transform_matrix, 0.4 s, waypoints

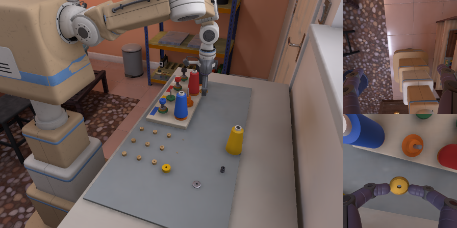R 237 -593 975, 0 0 -100, 98 20 0, 27, tips 0 -23 130, 0 20 131. L 455 134 1057, 0 0 -100, 0 -100 0, 126, tips 0 75 146, 0 -74 147. Base. Camera -581 -748 1480, 75 27 -60, 34 -94 0
right matrix: -0.205 0.979 0.001 0.237 0.979 0.205 -0.004 -0.593 -0.004 0.000 -1.000 0.975; gripper: 0.027; thumb: 0.000 -0.023 0.130; index: 0.000 0.020 0.131
left matrix: 1.000 -0.004 0.003 0.455 -0.004 -1.000 0.002 0.134 0.003 -0.002 -1.000 1.057; gripper: 0.126; thumb: 0.000 0.075 0.146; index: 0.000 -0.074 0.147
base: 0.000 0.000 0.000

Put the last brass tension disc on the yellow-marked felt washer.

right matrix: -0.183 0.983 -0.002 0.253 0.983 0.183 0.001 -0.493 0.002 -0.001 -1.000 0.991; gripper: 0.012; thumb: 0.000 -0.017 0.127; index: 0.000 0.012 0.127
left matrix: 1.000 -0.004 0.005 0.454 -0.004 -1.000 0.000 0.134 0.005 0.000 -1.000 1.057
base: -0.001 0.000 0.001
